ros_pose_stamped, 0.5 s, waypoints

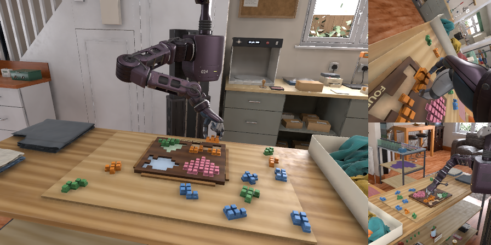R 422 -143 80, 21 -14 -97, 57 82 0, 30, tips 12 9 104, 12 66 105, 6 38 53, -9 35 47, -18 35 43. Base. Camera 1087 -582 444, -85 39 -36, 41 91 3
pose: {position: {x: 0.4222, y: -0.1429, z: 0.0797}, orientation: {x: 0.298, y: 0.946, z: -0.037, w: 0.124}}
gripper: {position: 0.0299}
thumb: {thumb_x: 0.0122, thumb_y: 0.0092, thumb_z: 0.1044}
index: {index_x: 0.0123, index_y: 0.0658, index_z: 0.1054}
middle: {middle_x: 0.0057, middle_y: 0.0376, middle_z: 0.0531}
ring: {ring_x: -0.0088, ring_y: 0.0350, ring_z: 0.0470}
little: {little_x: -0.0183, little_y: 0.0349, little_z: 0.0428}
base: {forward: 0.0000, left: 0.0000, turn_left: 0.000}

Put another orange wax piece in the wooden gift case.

pose: {position: {x: 0.4131, y: -0.1250, z: 0.0611}, orientation: {x: 0.298, y: 0.946, z: -0.036, w: 0.123}}
gripper: {position: 0.0145}
thumb: {thumb_x: 0.0134, thumb_y: 0.0218, thumb_z: 0.1028}
index: {index_x: 0.0137, index_y: 0.0525, index_z: 0.1035}
middle: {middle_x: 0.0057, middle_y: 0.0376, middle_z: 0.0530}
ring: {ring_x: -0.0090, ring_y: 0.0352, ring_z: 0.0468}
little: {little_x: -0.0177, little_y: 0.0341, little_z: 0.0433}
base: {forward: 0.0001, left: 0.0001, turn_left: 0.000}
